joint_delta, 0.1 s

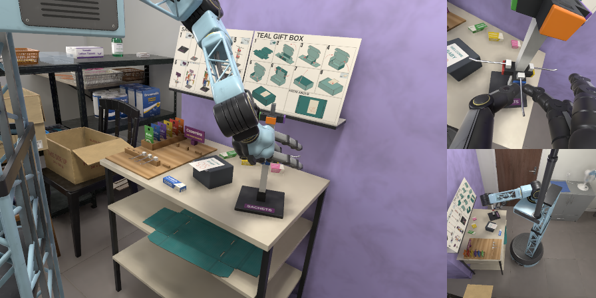R joints -41 100 -46 129 -19 -103 110, 579 12 196, 63 44 -64, 72 -64 26, 3, tips 0 -14 176, 30 100 174, 0 12 179, -30 100 173. Torso joints 831. Base. Camera 111 -694 552, 39 84 -37, 92 -39 7

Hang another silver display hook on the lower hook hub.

R501500499501499499500511t500493499i500513492m500505499r500513493 B500500500
